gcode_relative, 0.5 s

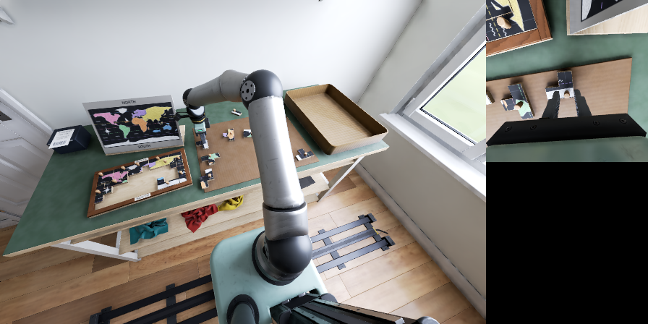R 621 145 39, 0 0 -100, 100 -7 0, 28. Base. Camera 3 128 631, 57 -18 -80, -30 -95 0

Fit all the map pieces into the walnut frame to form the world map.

G91 G1 X-0.1 Y0.1 Z-7.3 A0.0 B0.0 C0.0 S0.0
